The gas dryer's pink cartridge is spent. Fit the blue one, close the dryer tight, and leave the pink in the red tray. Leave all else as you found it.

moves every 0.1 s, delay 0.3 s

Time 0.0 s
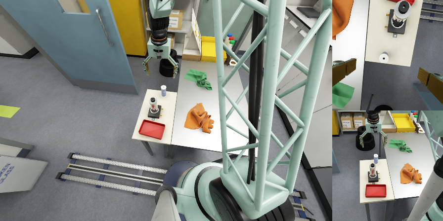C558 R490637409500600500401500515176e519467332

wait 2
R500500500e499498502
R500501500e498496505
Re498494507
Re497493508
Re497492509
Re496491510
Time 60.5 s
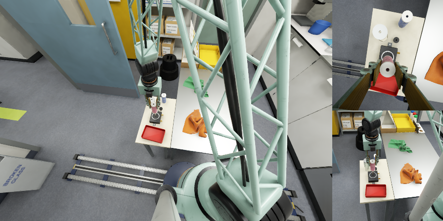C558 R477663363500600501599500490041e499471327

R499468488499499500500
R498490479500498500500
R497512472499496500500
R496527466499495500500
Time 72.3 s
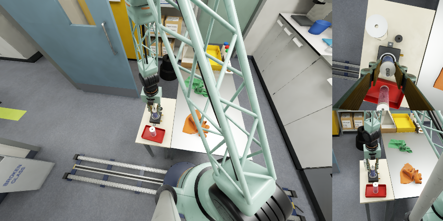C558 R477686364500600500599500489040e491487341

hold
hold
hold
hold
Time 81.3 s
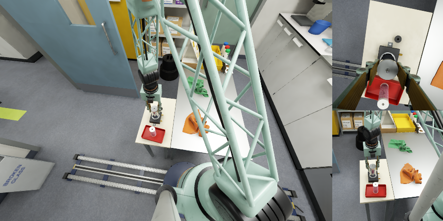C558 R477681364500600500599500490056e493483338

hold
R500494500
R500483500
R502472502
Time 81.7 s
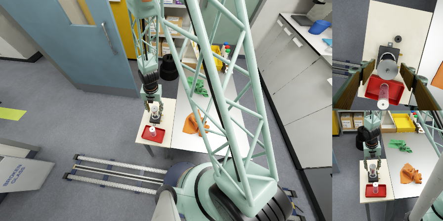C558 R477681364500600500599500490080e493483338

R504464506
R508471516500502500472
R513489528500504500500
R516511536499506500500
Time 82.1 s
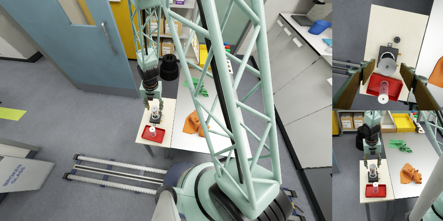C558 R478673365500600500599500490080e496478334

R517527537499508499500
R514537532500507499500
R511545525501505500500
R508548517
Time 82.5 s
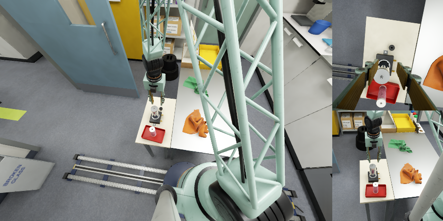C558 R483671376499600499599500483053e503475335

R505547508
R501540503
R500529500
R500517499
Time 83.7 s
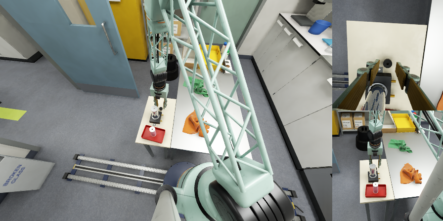C558 R488701386500600500597500477052e500502359

R500513500
R500509500
R500504500
hold
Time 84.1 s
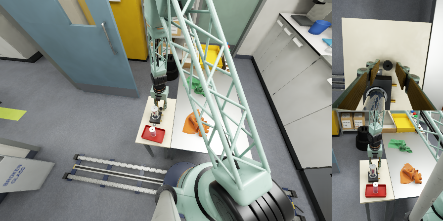C558 R488708386500600500597500477052e498507363

R500500499500500500460
R500500500500500500460
R500500500500500500460
R500500500500500500460
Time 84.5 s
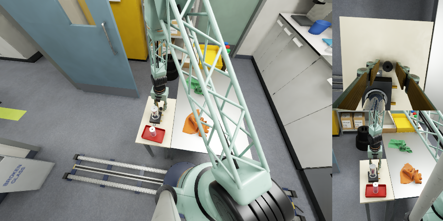C558 R488709386500600500597500477052e498509364

hold
hold
hold
hold
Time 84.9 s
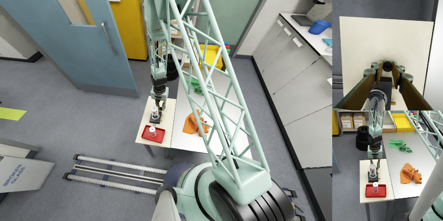C558 R488709386500600500597500477029e498509364

R500489500
R500477500
R500465499
R499458498
R497453495
R496451491
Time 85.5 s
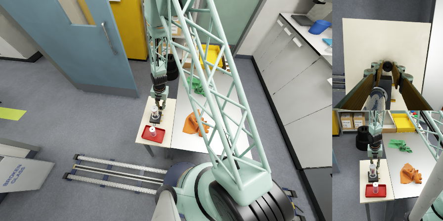C558 R488704386500600500597500477028e499505361

R494453486499498499500
R491454482499496499500
R489456477499494500500
R488459475498494500500
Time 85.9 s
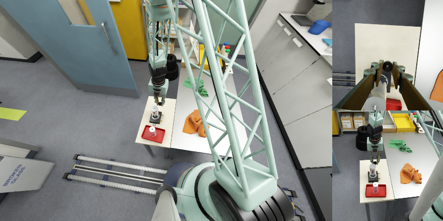C558 R487685384499600501597501477028e503488349

R488463473498495500500
R487470474498496500500
R489490477498497500500
R491511481498498500500
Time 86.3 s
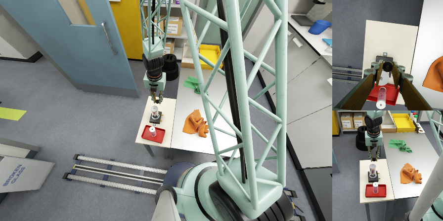C558 R482665375500600502599501485028e504472332

R494521490
R497518496
R500510499
hold
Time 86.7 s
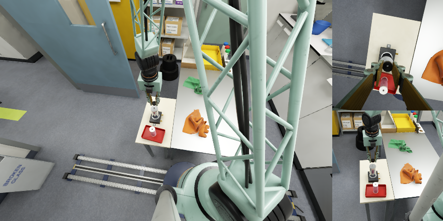C558 R478660365500600501599500489028e502467324

hold
hold
R500503500
R500505500
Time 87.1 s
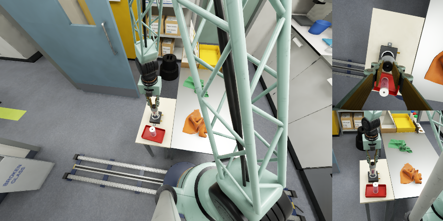C558 R477665364500600500599500489028e500471327

R500507500
R500508500
R500507500
R500506500500503500500
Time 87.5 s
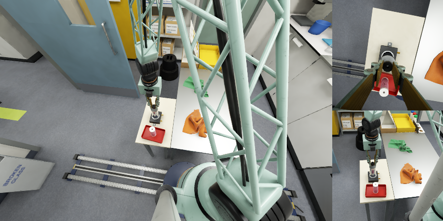C558 R477666364500600500599500489028e499471328

R500503500500517500500
R500501500500533500500
R500501500500540500500
R500501500500540500500
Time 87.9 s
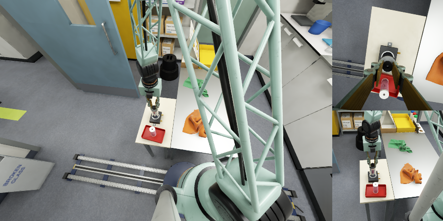C558 R477669364500600500599500488029e498474330

R500501500500540500500
R500501500500540500500
R500501500500540500500
R500501500500540500500
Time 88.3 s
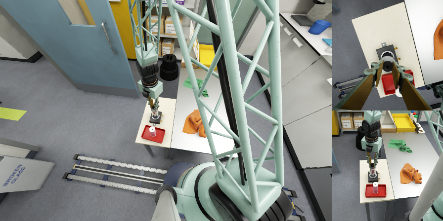C558 R477669364500600500579500438028e498474330

R501501500500540500500
R501501500500539500500
R500501500500540500500
R500501499500540500500
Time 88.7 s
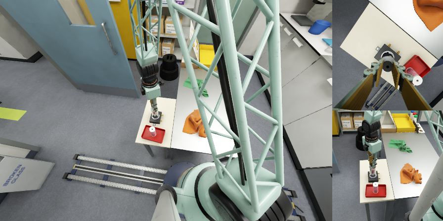C558 R477669364500600500530500405028e498474330

R500501500500540500500
R500501499500540500500
R501501499500540500500
R500501499500539500500
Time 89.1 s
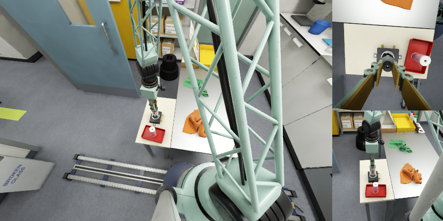C558 R477669364499600500471500404028e498474330

R500501499500540500500
R500501499500540500500
R500501499500540500500
R500501499499540500500
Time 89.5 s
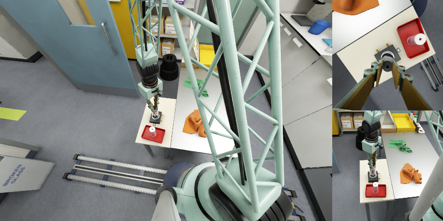C558 R477669364500600500422500437028e498473330

R500501499500539500500
R500501499500540500500
R500501499499540500500
R500501499499540501500
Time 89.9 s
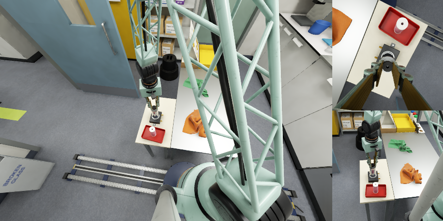C558 R477669364500600500400500493028e498474330

R500501499500539500500
R500501499500540500500
R500501499500540501500
R500501499500540501500
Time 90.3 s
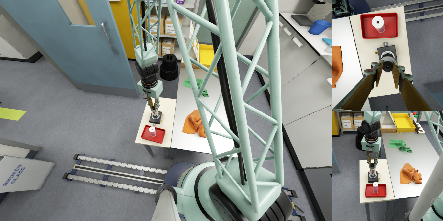C558 R477669364500600501414500550028e498474330

R500501499500540501500
R500501499500541501500
R500501499500541500500
R500501499500542501500
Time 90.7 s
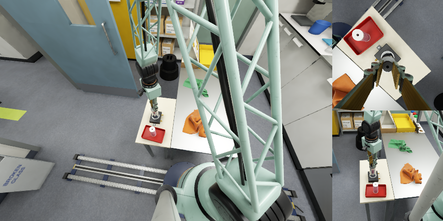C558 R477670364501600500457500590028e497474330

R500501499500542501500
R500501500500541500500
R500501500500536500500
R500501500500521500500
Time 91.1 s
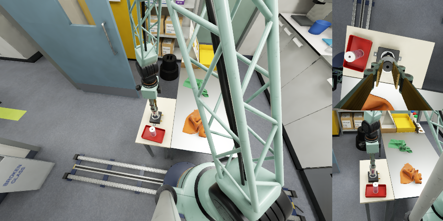C558 R477670364500600500518500598028e498474330

hold
R500501500500501500500
hold
hold
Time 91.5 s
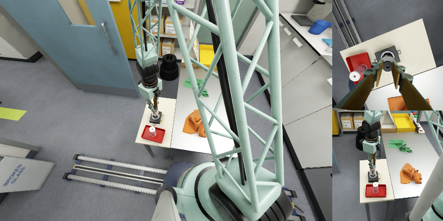C558 R477670364500600500561500579028e497474330

R500501500500500500513
hold
hold
hold
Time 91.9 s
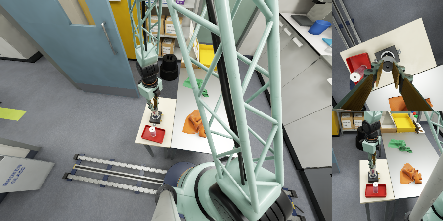C558 R477670364500600500563500578028e498474330

hold
hold
R500500500500495500500
R500500500500479500500
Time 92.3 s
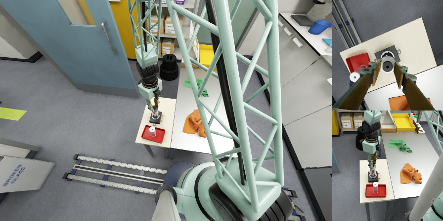C558 R477670364500600500563500578042e497474330

R500500500500465500500
R500500500500460500500
R500500500500459500500
R500500500500459500500
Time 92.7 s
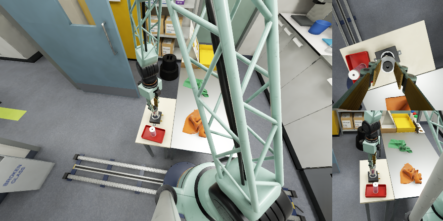C558 R477670364500600500552500586042e497474330

R500500500500459500500
R500500500500459500500
R500500500500459500500
R500500500500459500500
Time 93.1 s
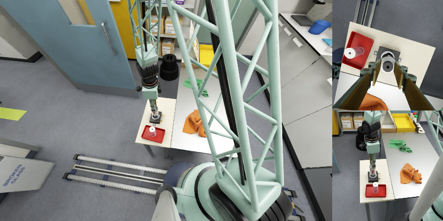C558 R477670364500600500492500600042e497474330

R500500500500460500500
R500500500500460500500
R500500500500459500500
R500500500500459500500
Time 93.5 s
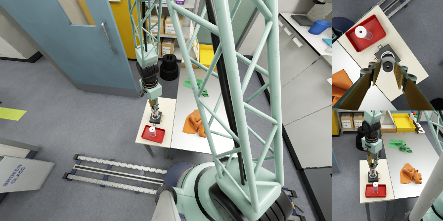C558 R477670364500600500435500576042e498474330

R500500500500459500500
R500499500500459500500
R500499500500460500500
R500500500500460500500
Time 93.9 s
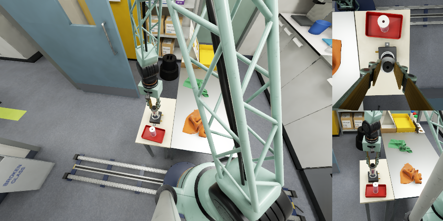C558 R477670364500600500403500524042e498474330

R500501500500459500500
R500500500500459500500
R500499500500459500500
R500500500500459500500
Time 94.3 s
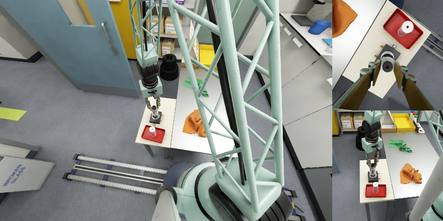C558 R477670364500600500407500463042e498474330

R500500500500460500500
R500500500501460500500
R500500500501459500500
R500500500500459500500
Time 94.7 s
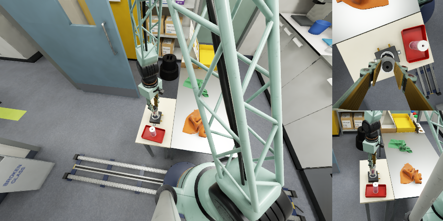C558 R477670364500600500447499415042e498474330

R500500500500459500500
R500500500500459500500
R500500500500460500500
R500500500500460500500
